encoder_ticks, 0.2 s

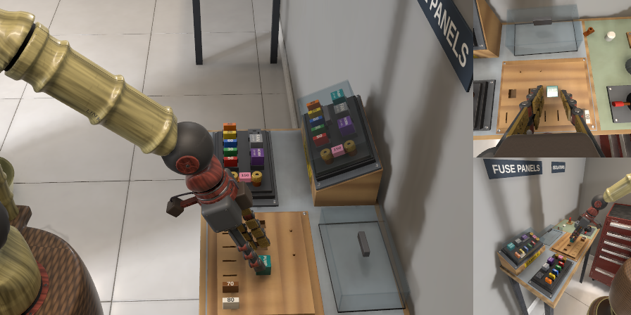R joints -9 -20 41 111 -2 24 3, 512 75 53, 40 5 -92, 13 -99 0, 39. Torso joints 86. Camera 548 -599 906, -8 73 -68, 99 10 0
1943,1815,2520,3311,2025,2326,2087,39,86

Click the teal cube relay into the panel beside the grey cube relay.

1944,1836,2534,3302,2023,2301,2088,39,86
